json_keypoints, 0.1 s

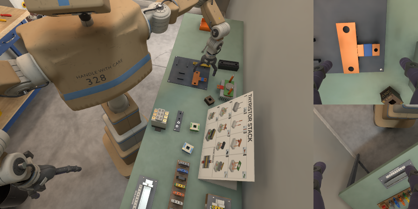R 313 -352 290, 0 0 -100, 0 100 0, 126, tips 0 -74 146, 0 74 147. L 131 581 86, -1 0 -100, 77 63 -1, 112, tips 0 64 146, 0 -64 147. Base. Camera 567 -106 918, -43 29 -86, 57 82 -1
{"right": {"points": [313.5, -352.2, 409.7, 313.2, -425.2, 289.7, 313.4, -279.1, 289.7], "thumb": [0.0, -74.4, 146.1], "index": [0.0, 73.6, 146.7]}, "left": {"points": [132.6, 581.1, 205.9, 182.2, 623.0, 85.4, 80.3, 539.6, 86.4], "thumb": [0.0, 64.3, 146.2], "index": [0.0, -64.0, 147.0]}, "base": [0.0, 0.0, 0.000]}

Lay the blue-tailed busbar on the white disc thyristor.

{"right": {"points": [313.4, -352.1, 410.2, 313.3, -425.1, 290.1, 313.5, -279.0, 290.2]}, "left": {"points": [120.3, 576.3, 197.3, 170.1, 618.0, 76.8, 68.1, 534.4, 77.9], "thumb": [0.0, 64.5, 146.1], "index": [0.0, -64.4, 146.9]}, "base": [0.1, -0.2, 0.000]}
